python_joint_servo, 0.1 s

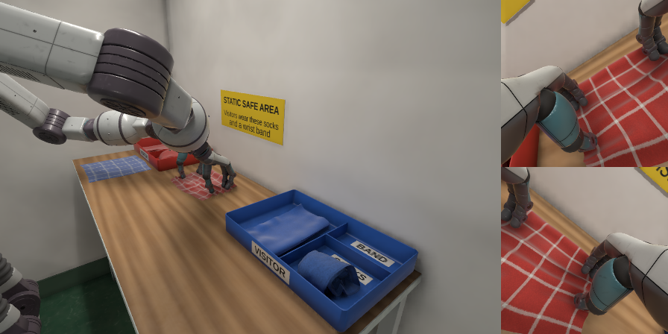R joints 80 36 -108 89 34 -45 76, 735 -115 20, 0 0 -100, 99 14 0, 44, tips 22 31 153, 29 95 154, 6 95 154. L joints 40 25 -50 91 13 -71 51, 716 79 20, 0 0 -100, -100 -4 0, 60, tips 21 -18 153, 30 -98 155, 6 -98 154. Torso joints 570. Base. Camera 262 -967 477, 56 75 -36, 80 -59 1
right.servo_j([1.389, 0.628, -1.878, 1.546, 0.597, -0.784, 1.322])
right.gripper.move(0.044)
right.move_thumb(0.022, 0.031, 0.153)
right.move_index(0.029, 0.095, 0.154)
right.move_middle(0.006, 0.095, 0.154)
left.servo_j([0.705, 0.441, -0.875, 1.589, 0.233, -1.236, 0.885])
left.gripper.move(0.060)
left.move_thumb(0.021, -0.018, 0.153)
left.move_index(0.030, -0.098, 0.155)
left.move_middle(0.006, -0.098, 0.154)
torso.move(0.570)
base.move(0.000, 0.000, 0.000)

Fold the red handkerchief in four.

right.servo_j([1.386, 0.629, -1.878, 1.548, 0.591, -0.784, 1.324])
right.gripper.move(0.046)
right.move_thumb(0.021, 0.029, 0.153)
right.move_index(0.029, 0.094, 0.155)
left.servo_j([0.704, 0.441, -0.876, 1.588, 0.229, -1.233, 0.886])
left.gripper.move(0.061)
left.move_thumb(0.021, -0.017, 0.153)
left.move_index(0.030, -0.097, 0.155)
left.move_middle(0.006, -0.098, 0.155)
